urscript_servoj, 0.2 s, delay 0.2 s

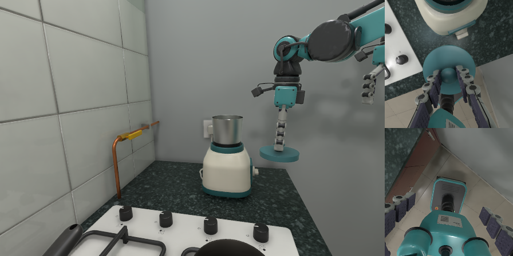R joints -33 7 91 0 90 33, 424 80 300, 0 0 -100, 0 -100 0, 116. L joints 25 10 109 -2 87 30, 463 391 196, 3 4 -100, 82 -57 0, 29. Torso joints 175. Camera -31 744 361, 96 -18 -20, -19 -98 -3
servoj([-0.5817, 0.1179, 1.5891, -0.0010, 1.5718, 0.5806]) # right
rq_move(0) # right
servoj([0.4429, 0.1721, 1.9052, -0.0270, 1.5262, 0.5208]) # left
rq_move(191) # left
set_torso([0.175])

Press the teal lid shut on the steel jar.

servoj([-0.5817, 0.1187, 1.5890, -0.0009, 1.5714, 0.5807]) # right
servoj([0.4428, 0.2109, 1.5626, -0.0263, 1.5240, 0.5199]) # left
rq_move(212) # left
